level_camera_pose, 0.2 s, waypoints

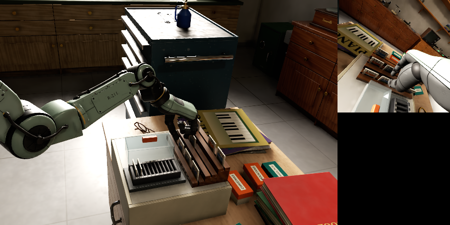R 79 565 816, 8 100 2, 98 -8 15, 4, tips 19 40 148, 21 73 151, 8 53 89, -13 49 80. Base. Camera 771, 3 51 86, 100 -7 0
R520641454508600502598492515004t500500500i500500500m500500500r500500500 B500500500

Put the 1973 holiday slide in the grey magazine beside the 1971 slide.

R521642455509600502598491515004t500499500
